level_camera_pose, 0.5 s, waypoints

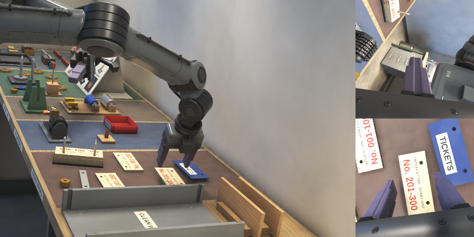R 68 522 1383, -14 90 41, 95 0 32, 66. L -259 390 1615, -18 34 -92, -7 -94 -33, 0. Base. Camera 577, 4 28 96, 99 -15 0
R517630596486590541595500532066 L435598654482534408493406467000 B500500500

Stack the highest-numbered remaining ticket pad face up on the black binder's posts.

R517640596486590541595500532066
